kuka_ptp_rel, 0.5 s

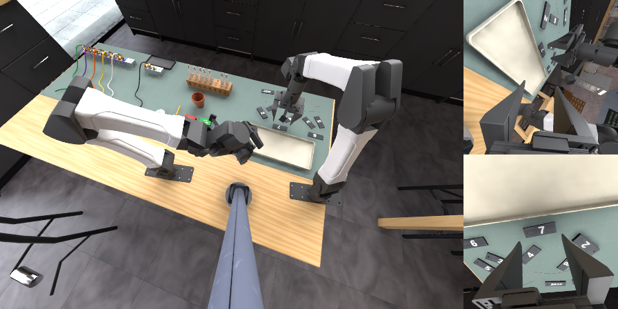R joints 23 23 93 64 90 31, 357 -151 48, 0 -1 -100, 14 99 -1, 75. L joints 82 -21 140 11 114 -72, 210 -8 142, 50 -65 -58, 35 -46 82, 56. Camera -101 9 622, 41 6 -91, 16 -99 0

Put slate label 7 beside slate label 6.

R: PTP_REL {A1 -0.06, A2 -0.21, A3 2.69, A4 -2.86, A5 0.00, A6 -1.21}
